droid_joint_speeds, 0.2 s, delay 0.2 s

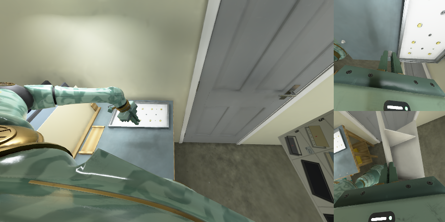R joints 50 114 -39 118 -87 81 -26, 323 -463 457, 39 19 -90, 26 -96 -9, 3. L joints 53 72 -83 105 104 -61 -39, 358 327 128, 4 -33 -94, 99 12 0, 11. Torso joints 559. Base. Head 22 51. Camera 87 28 680, 58 24 -78, 37 -93 0

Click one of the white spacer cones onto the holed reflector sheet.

[0.00, 0.00, 0.00, 0.00, 0.00, 0.00, 0.00, 1.00, 0.04, -0.40, 0.03, -0.50, -0.22, 0.14, 0.64, 1.00, 0.000, 0.000, 0.000, 0.00, 0.00, 0.00]
